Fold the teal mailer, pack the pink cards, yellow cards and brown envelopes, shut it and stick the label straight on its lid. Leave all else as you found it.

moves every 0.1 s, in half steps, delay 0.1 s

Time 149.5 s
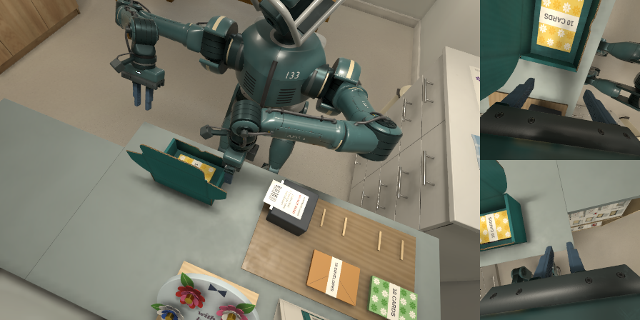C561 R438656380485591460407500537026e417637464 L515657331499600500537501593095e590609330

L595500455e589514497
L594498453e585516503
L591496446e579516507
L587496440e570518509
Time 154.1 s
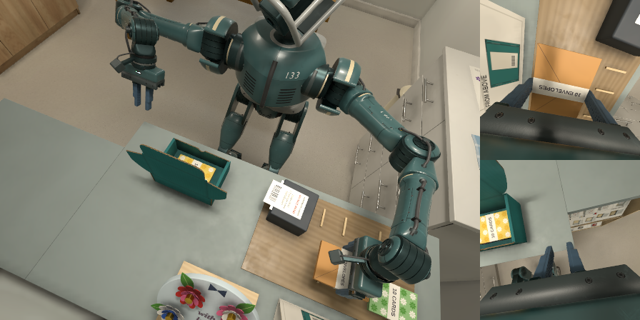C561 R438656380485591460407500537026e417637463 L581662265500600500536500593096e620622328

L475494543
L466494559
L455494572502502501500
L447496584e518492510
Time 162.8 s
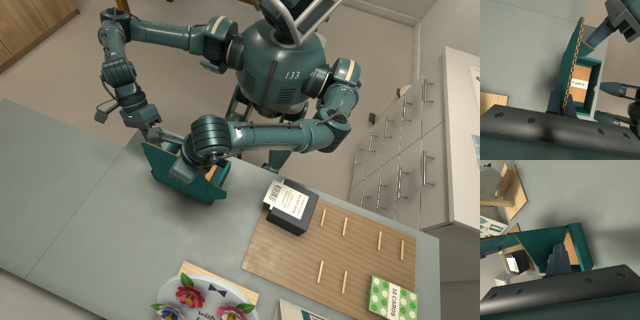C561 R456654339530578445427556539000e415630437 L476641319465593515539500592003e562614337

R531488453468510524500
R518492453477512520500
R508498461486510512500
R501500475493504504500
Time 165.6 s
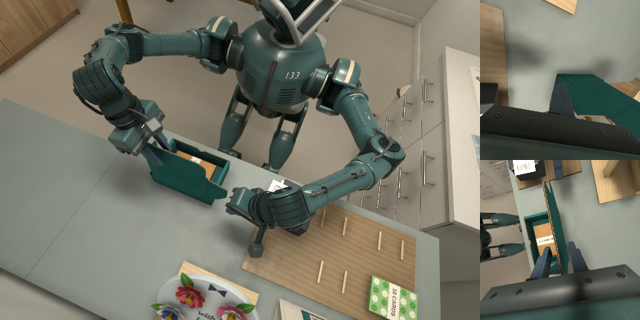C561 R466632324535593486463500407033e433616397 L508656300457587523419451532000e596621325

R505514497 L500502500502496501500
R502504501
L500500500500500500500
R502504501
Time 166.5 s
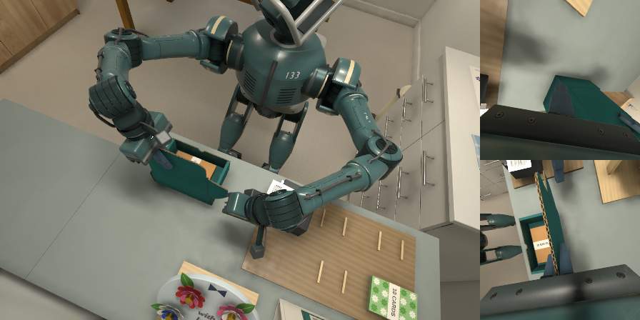C561 R469640323534593485462499408003e432618397 L506659300456587524413452514000e593622325

L502500536499482498500
L516498536490490505500e555478504
L513498541482496511500
L505496547475500515500
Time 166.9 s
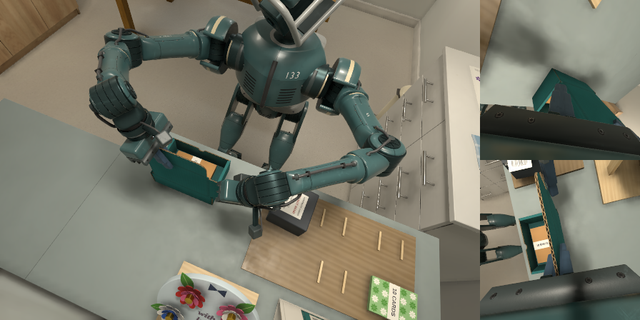C561 R469640323534593486463500407002e432618397 L503660309456588517410456496000e597618326

L496492549468504515500
L486488548464508516500
L477484543463508518500
L467482534462504516500
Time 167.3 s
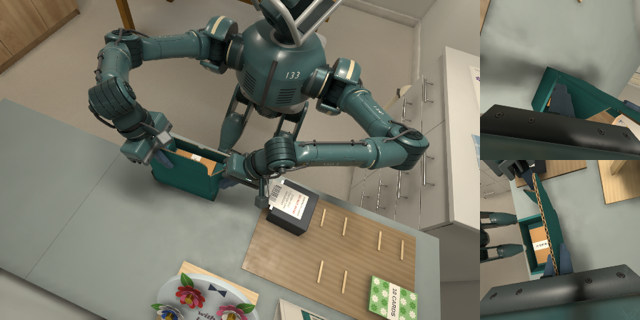C561 R469640323535593487464501407003e433618397 L502659318446584498416447509000e606613328

L458480523461502513500e475452520
L448482512457496510500
L444484500455492505500
L445488488461490503500
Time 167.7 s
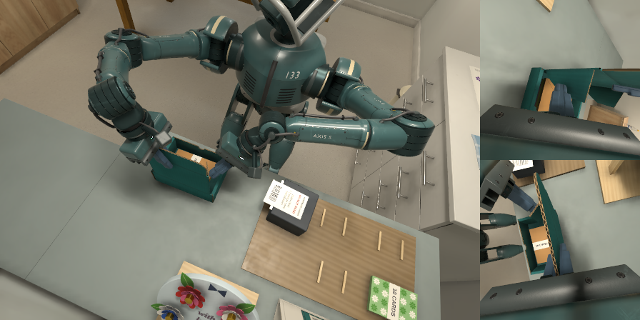C561 R469640323535593487463501407003e433618397 L494655323439574473421445526000e602603332

L452494479472488502500
L467498478482490503500
L488498486491496502500
L520492510502502494500
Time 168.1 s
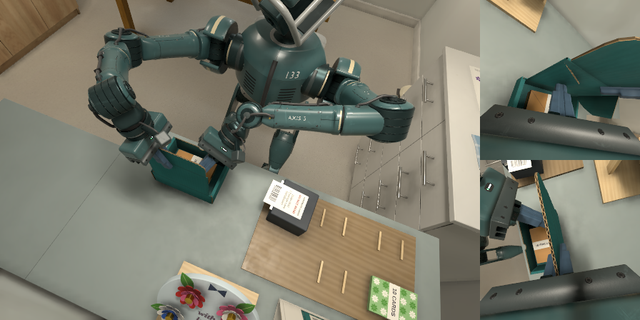C561 R469640323535593486462500408002e432618397 L485654321441566454420450532000e589599335

L545486539506506487530e533474514
L557496559498504480500e523462528
L559512562485498473500
L557528555476496463500
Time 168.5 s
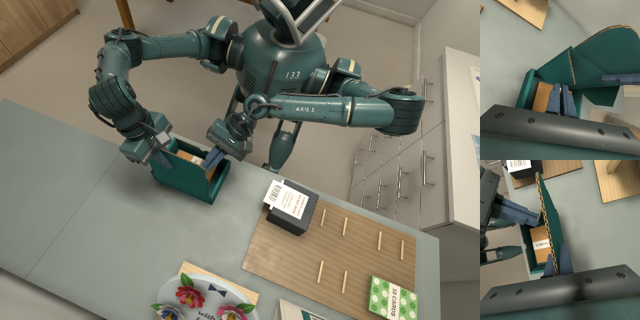C561 R469640323534593485461500408002e432618397 L492652328445570454416457534009e593594338

L553538545472496460500
L546558535472496460500
L537572524476498463500e423486535
L514570496484500476500
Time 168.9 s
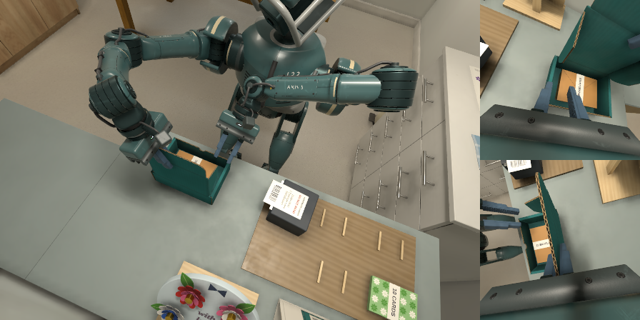C561 R469640323534593485461500408002e432618397 L503660338466572439408488537030e584587347

L494558471494500492483
L487548467
L489536474
L490530476
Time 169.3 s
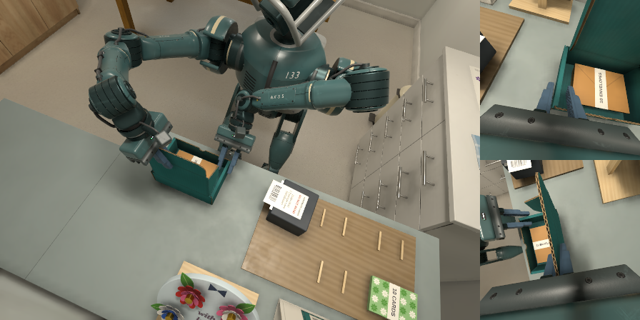C561 R469640323534593486462500408002e432618397 L504673334474570434407500537021e574590346

L490530478502500501486
L492520485
hold
hold
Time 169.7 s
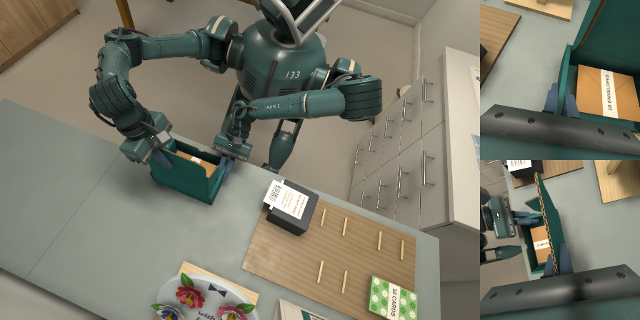C561 R469640323534593485462499407003e432618397 L503677331474570434407500537010e572594344

R501504498502498499513
R500500500
R505488497498500499500
R511474493493500502500
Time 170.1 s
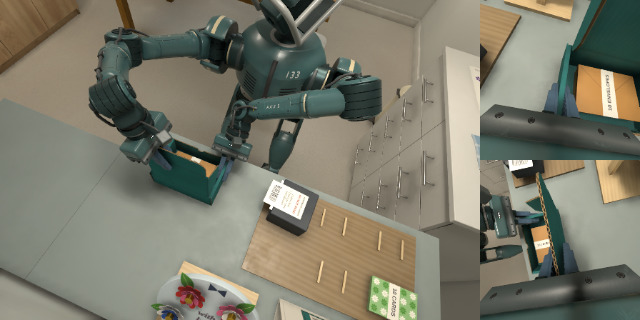C561 R469640323534593486463499407016e432618397 L502677331474570434407500537009e572594344

R514468494488500505500
R514470494484500506500e500478513
R507484496476500510500
R500496500469500512500
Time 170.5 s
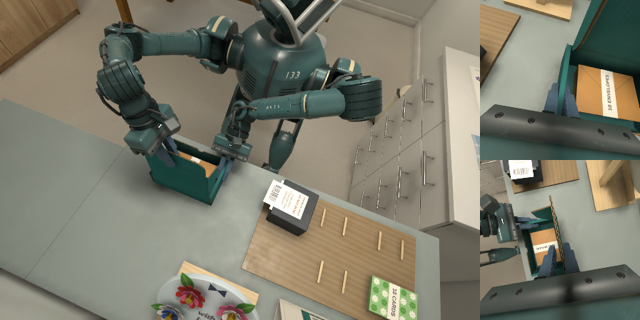C561 R472633322531592476463488408016e433615398 L502678331474570434407500537009e572594344

R499504502462500514500
R499506502459500517500
R499506502457500516500
R498506499457500516497
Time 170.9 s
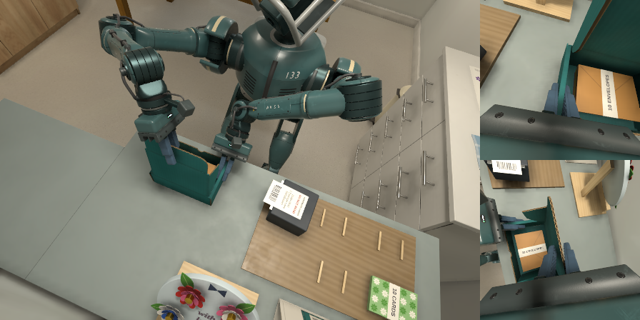C561 R472633323520584450466458416016e427616407 L502678331474570434407500537009e572594344

R499508498457500516500
R497510497455500518500e476520545
R496512499455500518503e479522544
R496514499459500517500e483522537
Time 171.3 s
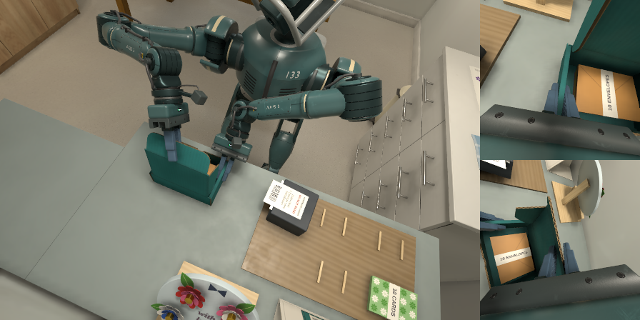C561 R473633323510564424474428436015e421620417 L502678331474570434407500537009e572594344

R497514497459500517497
R497518497457500516500
R495520494455502518500
R496518493452502519503
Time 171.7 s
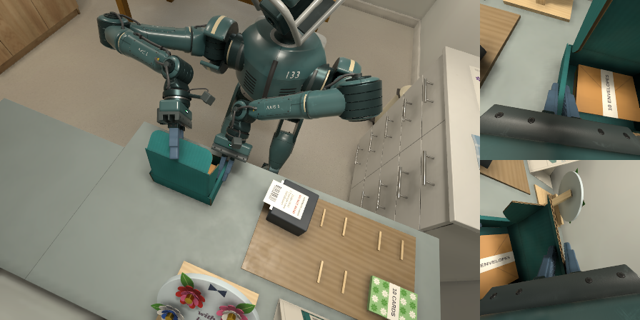C561 R473635324503537407485408463017e417626425 L502678330474570434407500537009e572594344

R498516493451500519500e490574505
R497514495451500519500e495592503 Le497506497
R497512497467500511500e499570502
R495510494488502505500e500530500 Le493502502
